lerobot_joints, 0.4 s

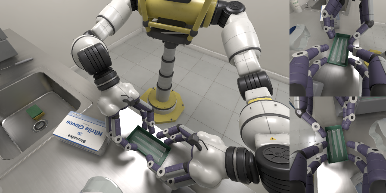R joints 76 6 -55 68 72 -78 74, 896 126 49, 23 55 -80, 93 -37 1, 70, tips 29 -49 234, 29 46 234, -29 54 235, -29 -54 235. L joints 71 23 -33 50 -86 98 -159, 920 231 52, -2 -78 -63, -100 3 0, 70, tips 29 49 234, 29 -46 234, -29 -54 235, -29 55 235. Torso joints 543. Camera 1114 250 598, -59 -26 -77, -41 91 0
{"right_j1.pos": 76.0, "right_j2.pos": 6.3, "right_j3.pos": -55.2, "right_j4.pos": 67.8, "right_j5.pos": 72.3, "right_j6.pos": -78.3, "right_j7.pos": 74.0, "right_grip.pos": 35, "right_thumb_x.pos": 29.5, "right_thumb_y.pos": -49.0, "right_thumb_z.pos": 233.8, "right_index_x.pos": 29.5, "right_index_y.pos": 46.5, "right_index_z.pos": 233.7, "right_middle_x.pos": -29.5, "right_middle_y.pos": 53.9, "right_middle_z.pos": 234.7, "right_ring_x.pos": -29.5, "right_ring_y.pos": -54.1, "right_ring_z.pos": 234.7, "left_j1.pos": 70.7, "left_j2.pos": 23.0, "left_j3.pos": -33.4, "left_j4.pos": 50.4, "left_j5.pos": -86.4, "left_j6.pos": 97.8, "left_j7.pos": -159.3, "left_grip.pos": 35, "left_thumb_x.pos": 29.5, "left_thumb_y.pos": 48.9, "left_thumb_z.pos": 233.9, "left_index_x.pos": 29.5, "left_index_y.pos": -46.5, "left_index_z.pos": 233.7, "left_middle_x.pos": -29.5, "left_middle_y.pos": -54.3, "left_middle_z.pos": 234.7, "left_ring_x.pos": -29.5, "left_ring_y.pos": 54.7, "left_ring_z.pos": 234.8, "t1.pos": 543.0}

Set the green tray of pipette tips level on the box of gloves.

{"right_j1.pos": 76.9, "right_j2.pos": 6.1, "right_j3.pos": -54.7, "right_j4.pos": 67.7, "right_j5.pos": 72.6, "right_j6.pos": -79.2, "right_j7.pos": 74.4, "right_grip.pos": 37, "right_thumb_x.pos": 29.5, "right_thumb_y.pos": -50.8, "right_thumb_z.pos": 234.0, "right_index_x.pos": 29.5, "right_index_y.pos": 50.9, "right_index_z.pos": 234.1, "right_middle_x.pos": -29.5, "right_middle_y.pos": 47.9, "right_middle_z.pos": 234.7, "right_ring_x.pos": -29.5, "right_ring_y.pos": -47.1, "right_ring_z.pos": 234.8, "left_j1.pos": 71.7, "left_j2.pos": 23.0, "left_j3.pos": -33.4, "left_j4.pos": 50.6, "left_j5.pos": -86.2, "left_j6.pos": 98.3, "left_j7.pos": -158.3, "left_grip.pos": 38, "left_thumb_x.pos": 29.5, "left_thumb_y.pos": 50.6, "left_thumb_z.pos": 234.0, "left_index_x.pos": 29.5, "left_index_y.pos": -50.6, "left_index_z.pos": 234.2, "left_middle_x.pos": -29.5, "left_middle_y.pos": -47.6, "left_middle_z.pos": 234.9, "left_ring_x.pos": -29.5, "left_ring_y.pos": 47.5, "left_ring_z.pos": 235.1, "t1.pos": 543.0}
